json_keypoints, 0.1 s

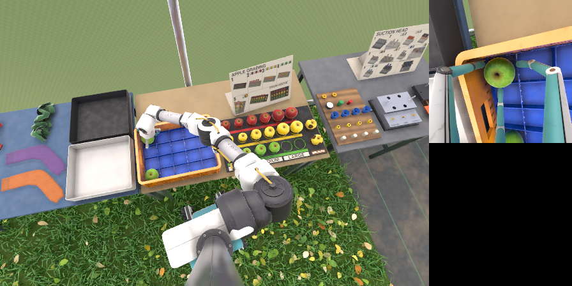R 644 166 59, 24 19 -95, -75 -59 -30, 83, tips 0 -48 199, 42 24 199, -41 24 199. Base. Camera 30 -25 1254, 33 -14 -93, -39 -92 0
{"arm": {"points": [615.7, 143.0, 173.7, 682.8, 196.2, 75.0, 605.6, 135.4, 43.7], "thumb": [0.0, -48.2, 199.1], "index": [41.7, 23.9, 198.9], "middle": [-41.3, 23.7, 199.3]}, "base": [0.0, 0.0, 0.000]}

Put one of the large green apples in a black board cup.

{"arm": {"points": [617.2, 144.3, 164.2, 685.1, 197.6, 66.1, 607.7, 136.5, 34.1], "thumb": [0.0, -48.4, 199.1], "index": [42.0, 24.0, 198.9], "middle": [-41.6, 23.9, 199.3]}}
